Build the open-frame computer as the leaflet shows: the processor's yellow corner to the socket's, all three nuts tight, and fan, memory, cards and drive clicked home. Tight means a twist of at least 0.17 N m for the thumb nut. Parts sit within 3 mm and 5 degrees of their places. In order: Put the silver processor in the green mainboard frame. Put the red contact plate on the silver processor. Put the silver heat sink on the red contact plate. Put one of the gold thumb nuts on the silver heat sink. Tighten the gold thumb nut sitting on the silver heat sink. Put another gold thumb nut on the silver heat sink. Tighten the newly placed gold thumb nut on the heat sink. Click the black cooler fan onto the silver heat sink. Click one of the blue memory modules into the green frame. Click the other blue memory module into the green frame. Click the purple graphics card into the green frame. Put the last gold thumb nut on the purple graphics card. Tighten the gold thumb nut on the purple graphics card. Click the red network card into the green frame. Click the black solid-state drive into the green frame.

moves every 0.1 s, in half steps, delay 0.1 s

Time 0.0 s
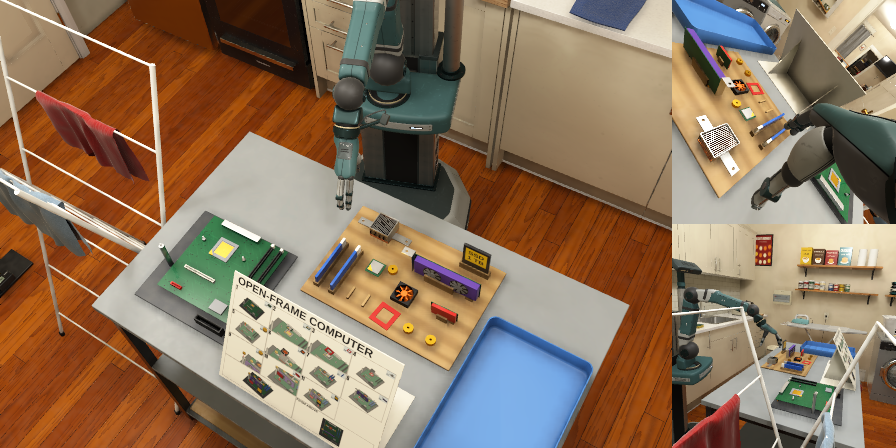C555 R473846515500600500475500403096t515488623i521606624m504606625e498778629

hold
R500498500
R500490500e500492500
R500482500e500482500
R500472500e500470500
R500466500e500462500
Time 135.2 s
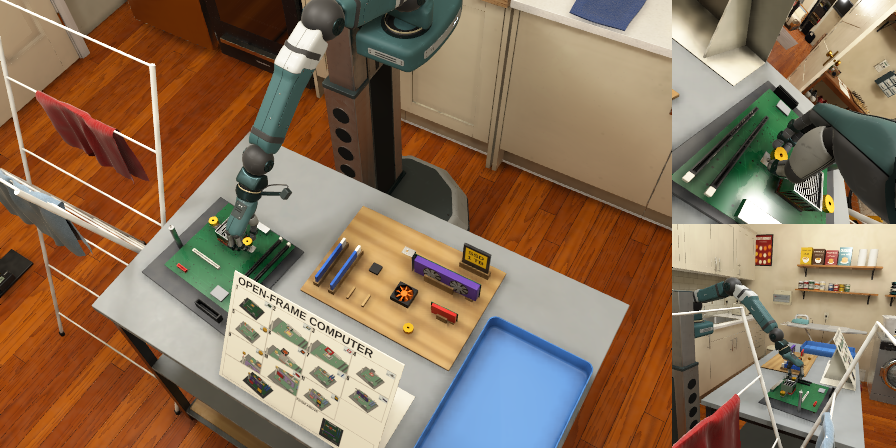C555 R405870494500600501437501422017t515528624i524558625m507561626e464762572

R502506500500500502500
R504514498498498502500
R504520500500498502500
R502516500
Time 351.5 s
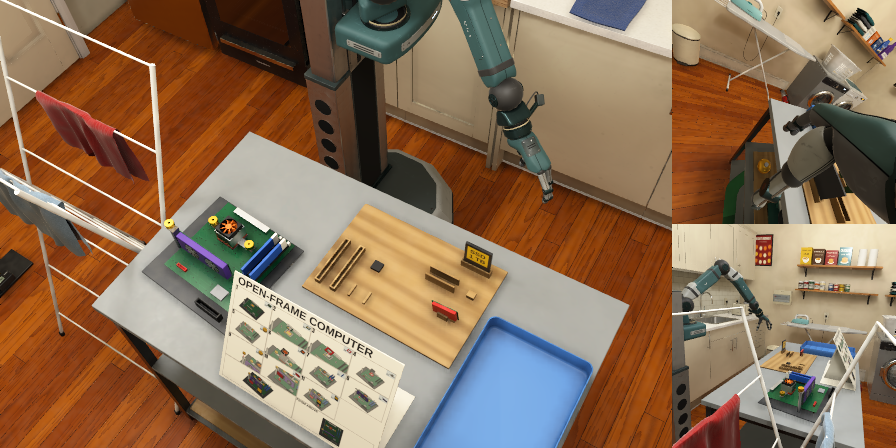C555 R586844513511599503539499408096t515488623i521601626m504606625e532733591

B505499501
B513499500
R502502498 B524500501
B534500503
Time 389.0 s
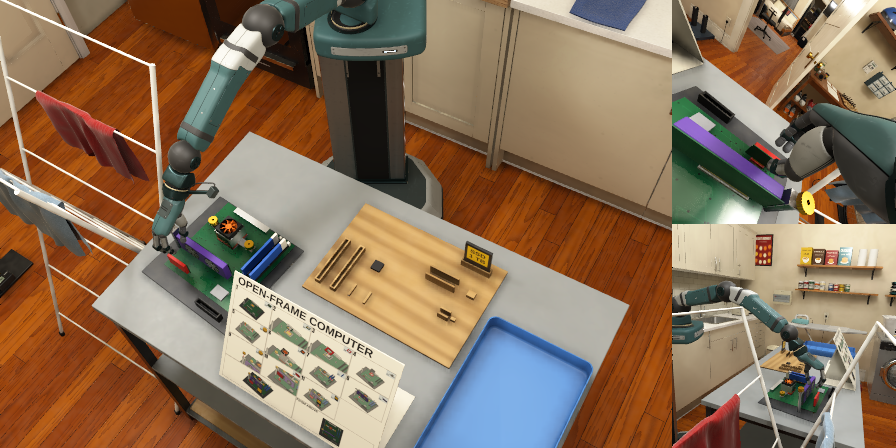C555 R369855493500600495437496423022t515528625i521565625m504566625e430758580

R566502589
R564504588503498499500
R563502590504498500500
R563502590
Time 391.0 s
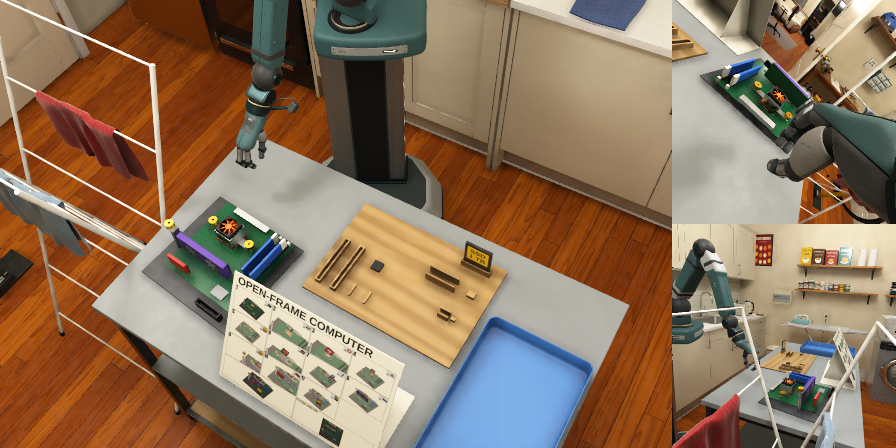C555 R410855549499600500439500421022t515528625i521565625m504566625e448723604

B500500523
B500500533
R501500498 B500500543
B500500551
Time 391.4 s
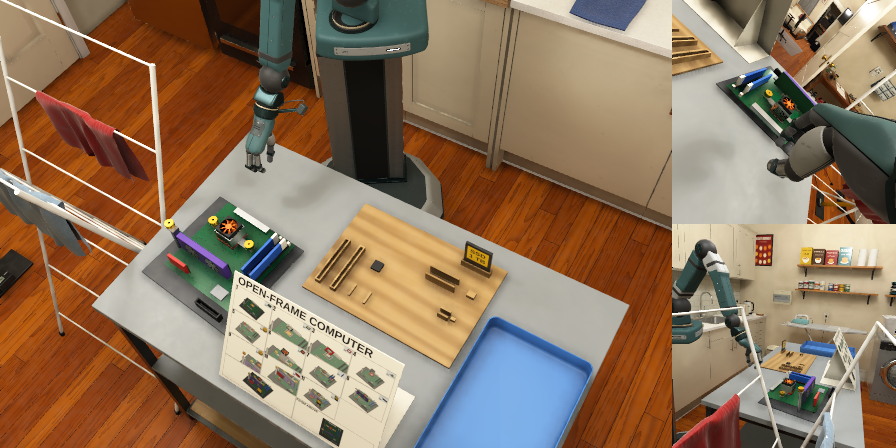C555 R420855544499600500446500416022t515528625i521565625m504566625e453723602

B500500558
R502500501 B500500565
B500500572
B500500577
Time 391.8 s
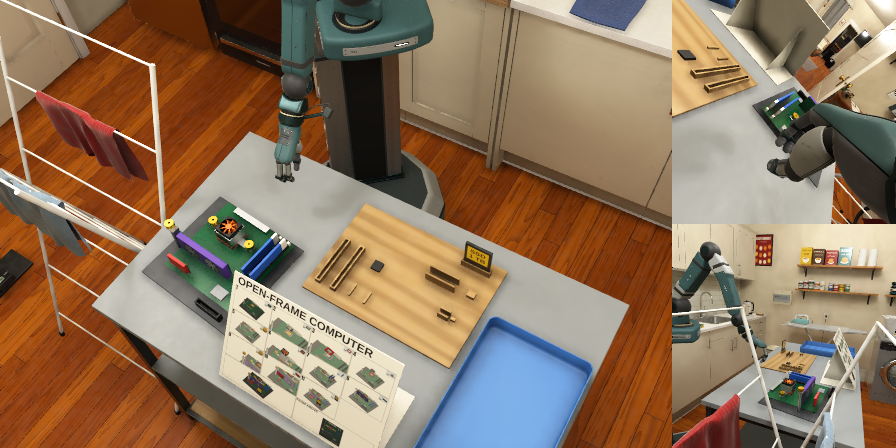C555 R441855535500600500462500407022t515528625i521565625m504566625e463723598

B500500581
B500500584
B500500587
B500500587
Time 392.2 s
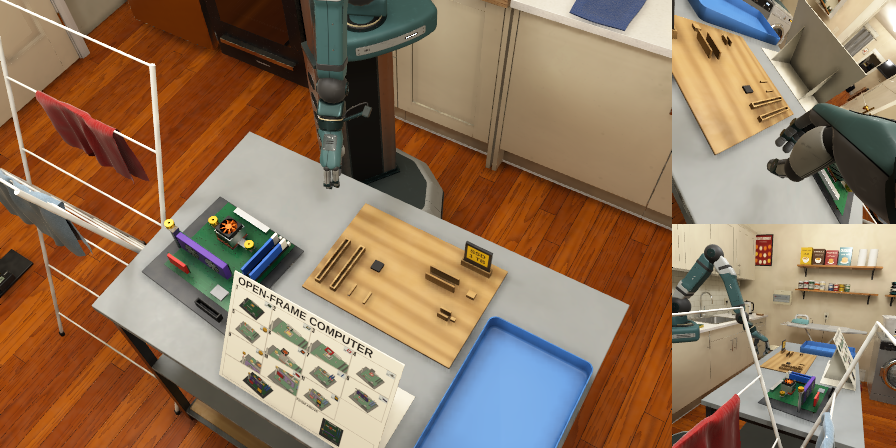C555 R471855530500600500485500401022t515528625i521565625m504566625e478723596

B500500586
B500500585
B500500582
B500500579
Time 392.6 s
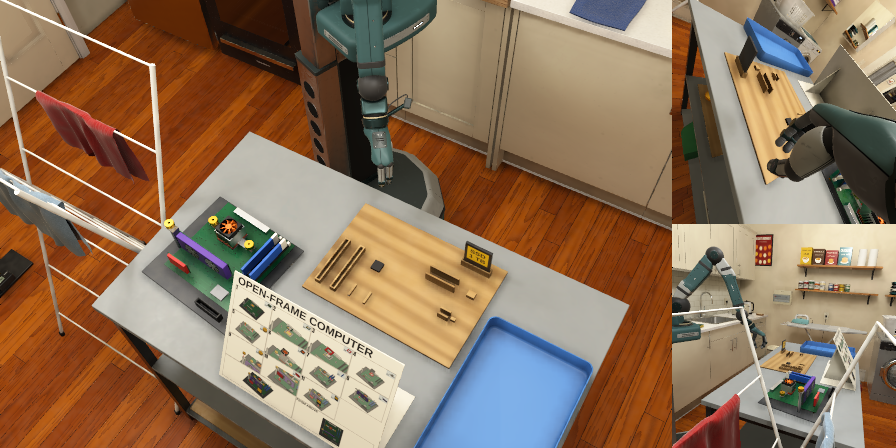C555 R506855532500600500512500401022t515528625i521565625m504566625e492723598

B500500573
B500500567
B500500560
B500500553
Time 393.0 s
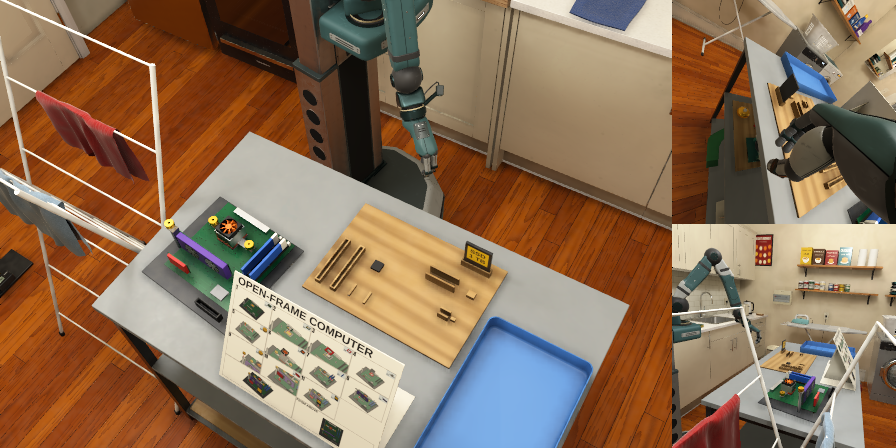C555 R526855539500600500529500404022t515528625i521565625m504566625e504723601

B500500545
B500500536
R500500500 B500500526
B500500517
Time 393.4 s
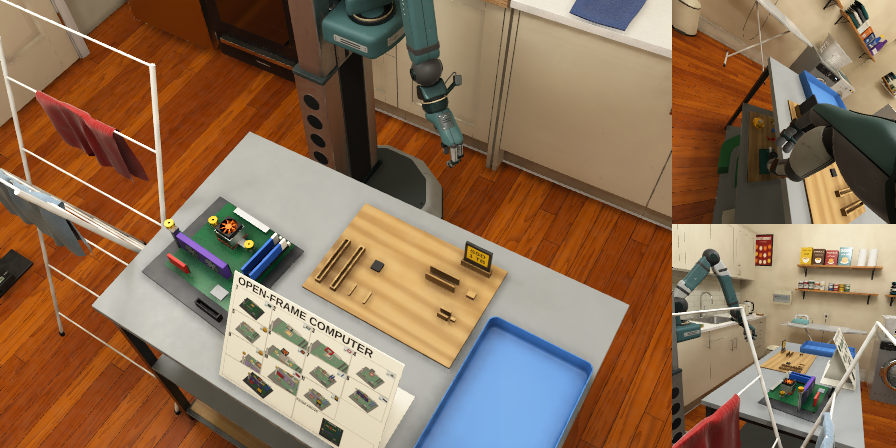C555 R539855544500600500539500408022t515528625i521565625m504566625e510723604

R498500498
B504500501
B510500499
B519500499
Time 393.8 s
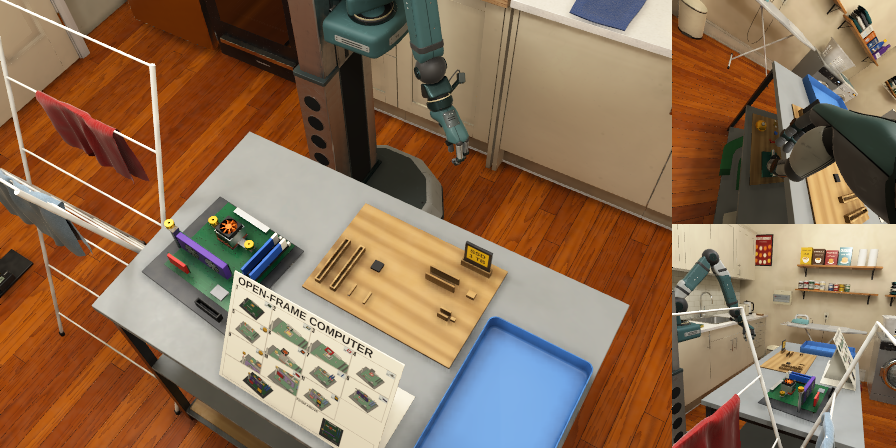C555 R541855544500600499540500408022t515528625i521565625m504566625e512723604

B528500500
B536500500
B543500500
B549500500
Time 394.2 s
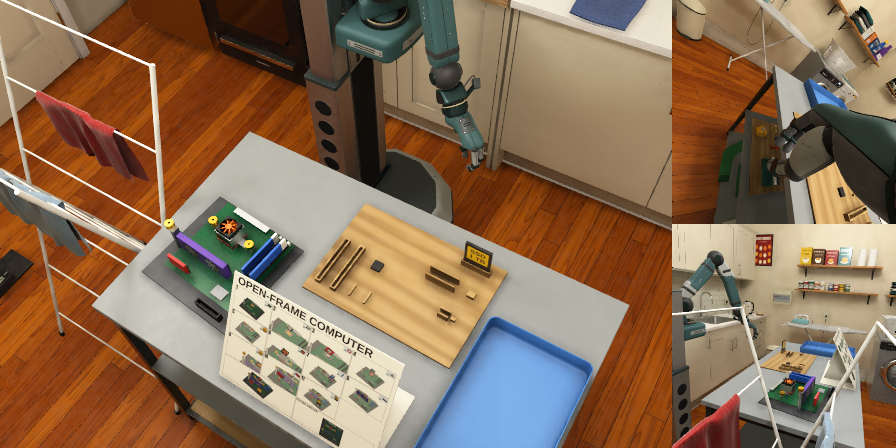C555 R553855537500600499540500408022t515528625i521565625m504566625e523723597

B555500500
B561500500
B566500500
B570500500
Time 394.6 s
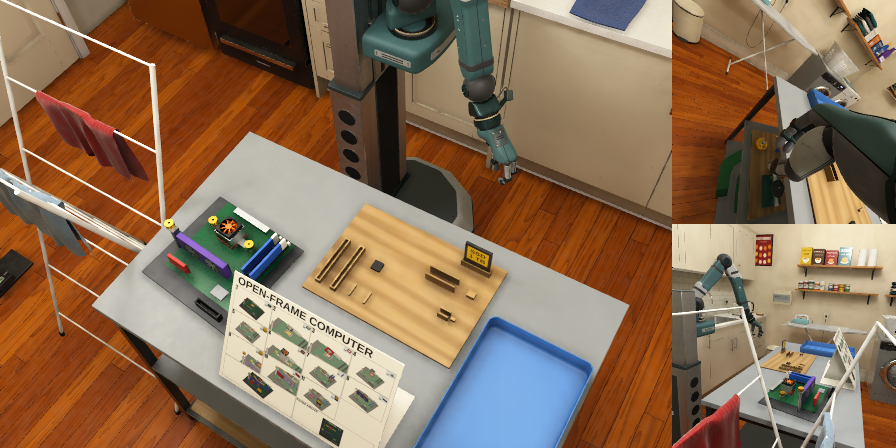C555 R576855521500600499540500408022t515528625i521565625m504566625e544723583

B572500500
B575500500
B576500500
B576500500
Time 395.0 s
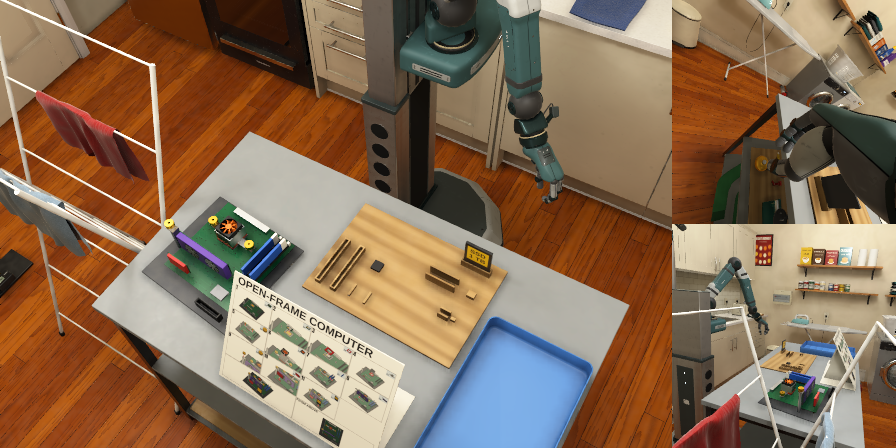C555 R599855507500600499540500408022t515528625i521565625m504566625e569723567

B575500500
B574500500
B572500500
B568500500
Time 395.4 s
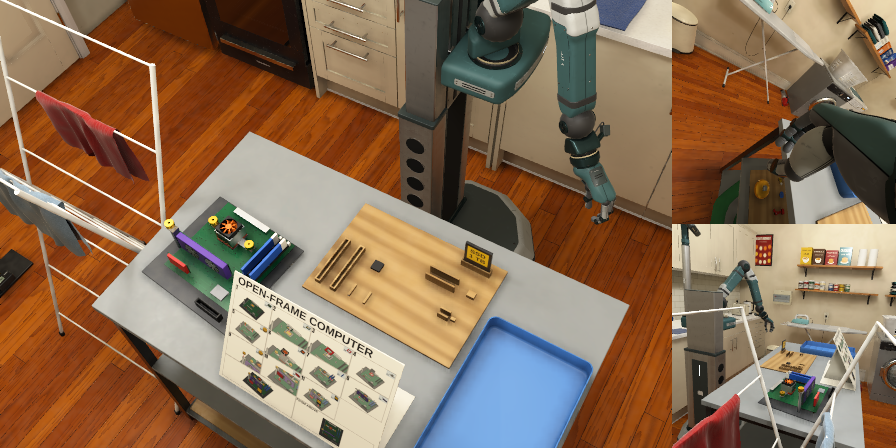C555 R624855490500600500540500408022t515528625i521565625m504566625e594723550

B564500500
B559500500
B553500500
B547500500
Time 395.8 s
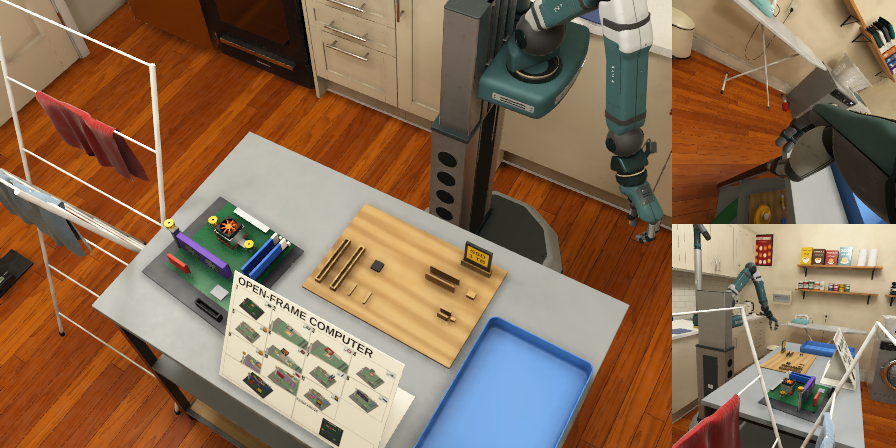C555 R645855477499600500540500408022t515528625i521565625m504566625e615723537

B540500500
B533500500
B525500500
B517500500
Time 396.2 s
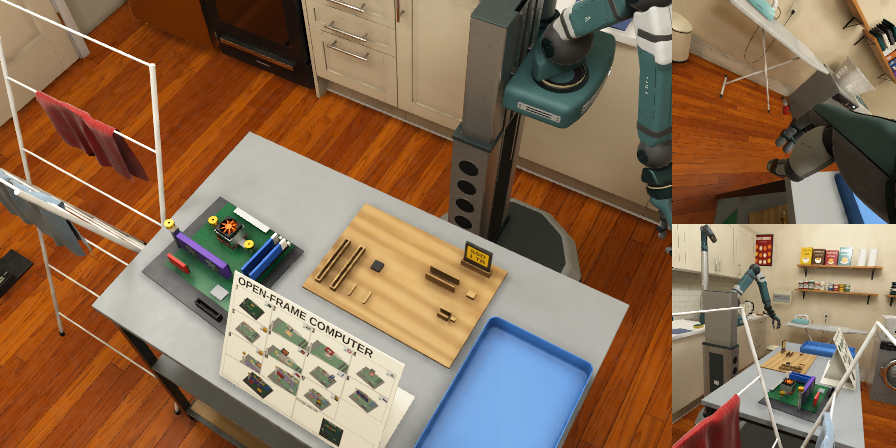C555 R657855469499600500540500408022t515528625i521565625m504566625e627723529

hold
hold
hold
hold
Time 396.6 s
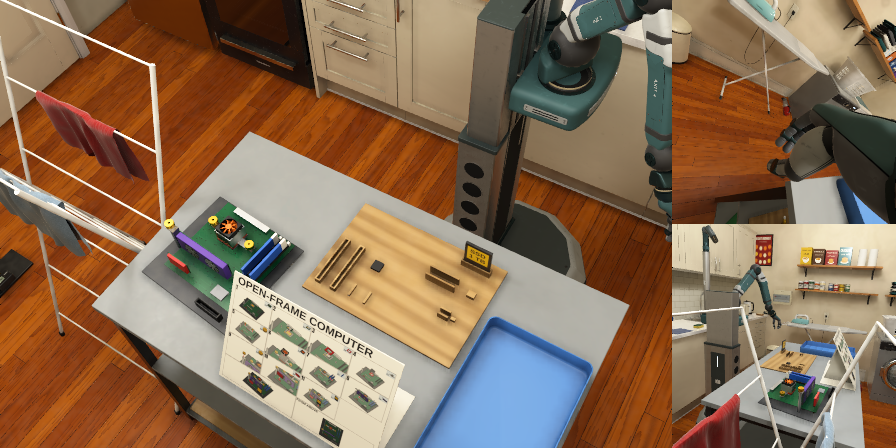C555 R658855468500600499540500408022t515528625i521565625m504566625e629723528

hold
hold
hold
R472498488500508500500t500496500i500504500m500504500
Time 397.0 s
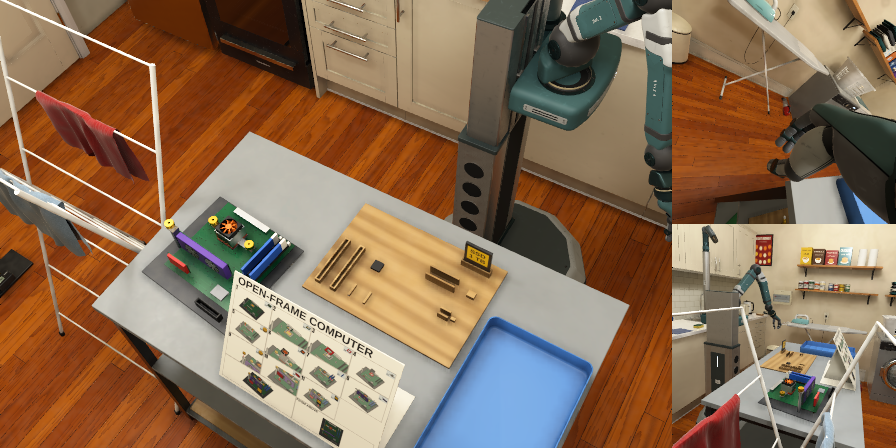C555 R658855468500600499540500408022t515528625i521565625m504566625e629723528

R442498475500516500500
R413498467500522500500
R399498466500526500500
R393498470500528500500
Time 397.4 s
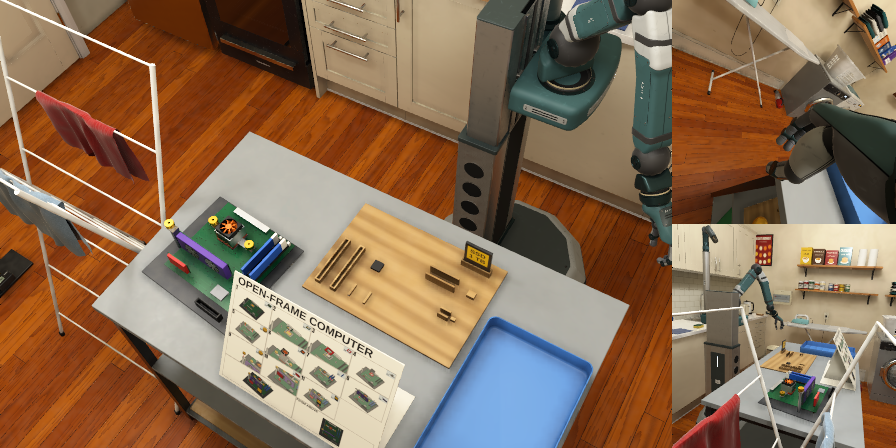C555 R643855463500600500526500404030t515525625i521569625m504569625e622723526

R392498472500528500500
R388498478500528502500
R386498484500526502500
R384498490500526502500
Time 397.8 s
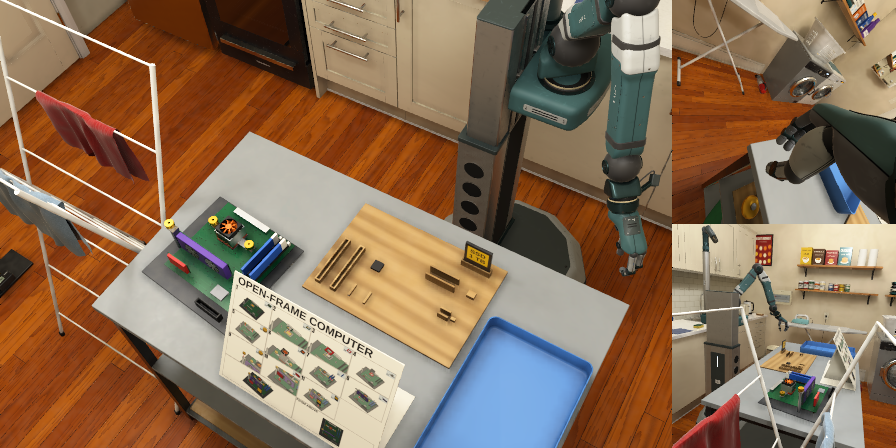C555 R619854458500600500505500400030t515524625i521569625m504570625e613722525

R384498494500528500500
R384498500500528500500
R384498506500528500500
R384498512500526502500
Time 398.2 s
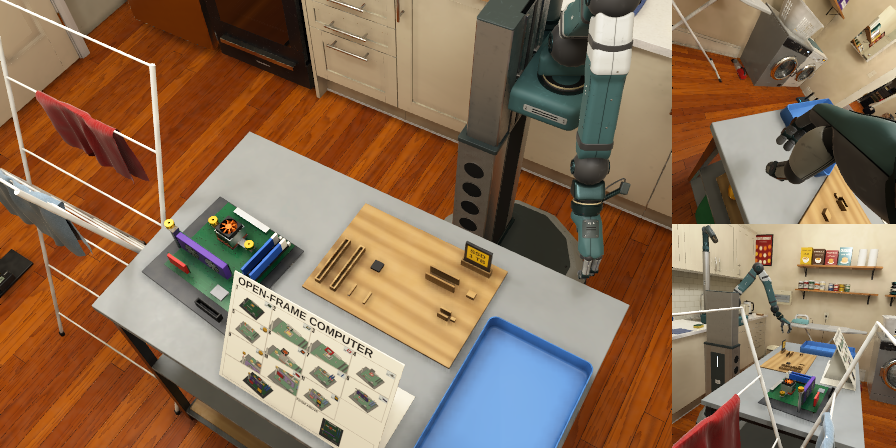C555 R600854458500600500487500401030t515524625i521569625m504570625e604722525

R386496518500526502500
R386496524500528502500
R388498528500528500500
R391498534500528500500
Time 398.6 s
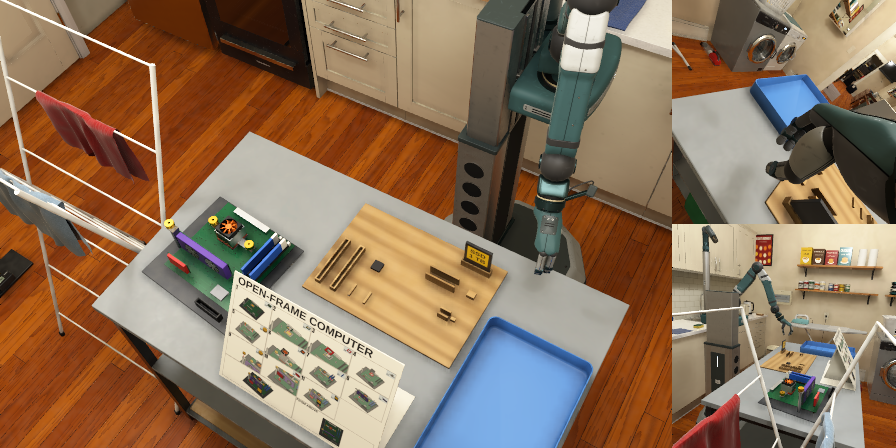C555 R575853463500600500466500406030t515524625i521569625m504570625e595722528

R393498538500528502500
R395498544500526502500
R401498546500526502500
R417498541500522502500
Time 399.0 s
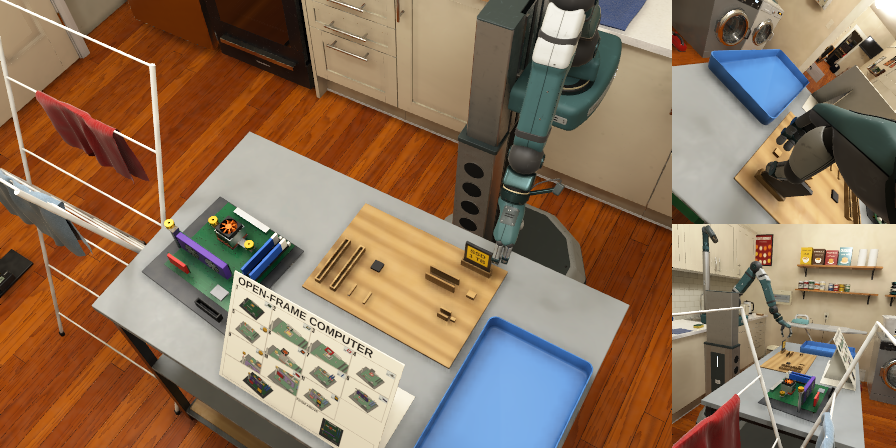C555 R558853470500600500451500413030t515524625i521569625m504570625e587722532

R437498535500516500500
R464498523
R484498510500504500500
hold
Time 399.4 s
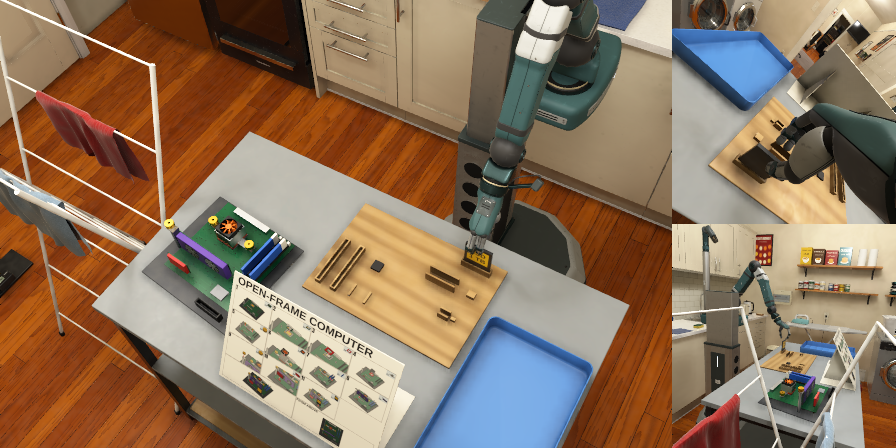C555 R549853474500600500445500417030t515524625i521569625m504570625e584722534

hold
hold
hold
R498516500500502500500
R498530500498504498500
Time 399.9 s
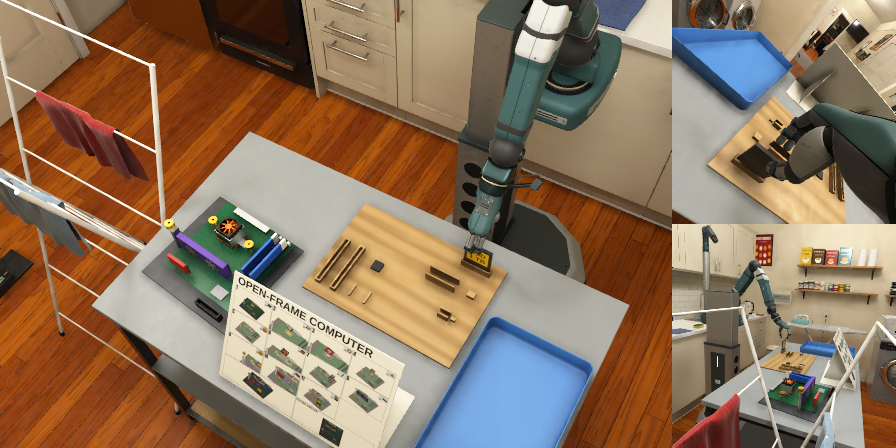C555 R549854474500600500444500417030t515524625i521569625m504570625e583722533

R498532500
R500528500
R500526500
R500524500
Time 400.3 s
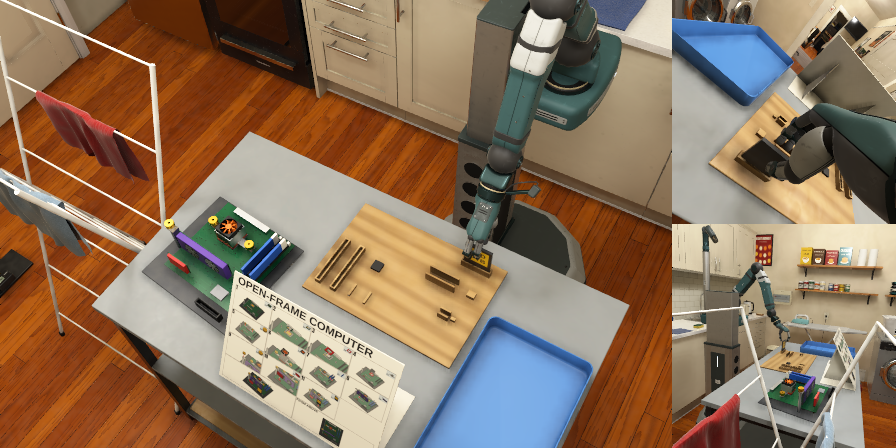C555 R549860474501600499443500418030t515524625i521569625m504570625e580726529

R500514500
R500504500
hold
Rt500506500i500495500m500495500
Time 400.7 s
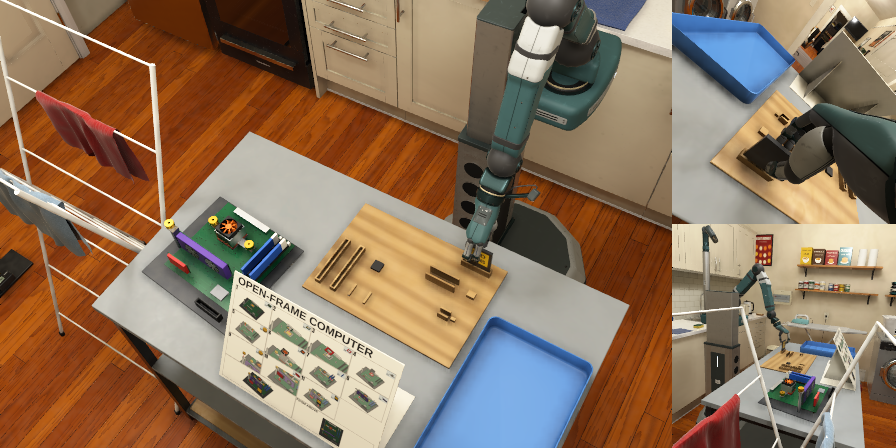C555 R549862474501600499443500418029t515525625i521569625m504569625e580727528

hold
Rt500506500i500494500m500495500
Rt500505500i500494500m500495500
Rt500505500i500494500m500495500
